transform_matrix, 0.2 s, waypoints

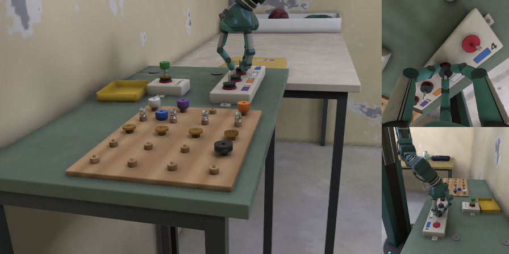R 469 -227 55, 0 0 -100, -87 -50 0, 26, tips 0 -21 152, 19 11 152, -19 11 153. Base. Camera -68 785 292, 54 -77 -34, -83 -56 -4
matrix: 0.498 -0.867 -0.001 0.469 -0.867 -0.498 0.002 -0.227 -0.002 0.000 -1.000 0.055; gripper: 0.026; thumb: 0.000 -0.021 0.152; index: 0.019 0.011 0.152; middle: -0.019 0.011 0.153
base: 0.000 0.000 0.000

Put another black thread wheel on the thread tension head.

matrix: 0.498 -0.867 0.000 0.469 -0.867 -0.498 0.001 -0.227 -0.001 -0.001 -1.000 0.051; gripper: 0.011; thumb: 0.000 -0.020 0.152; index: 0.018 0.010 0.152; middle: -0.018 0.011 0.153
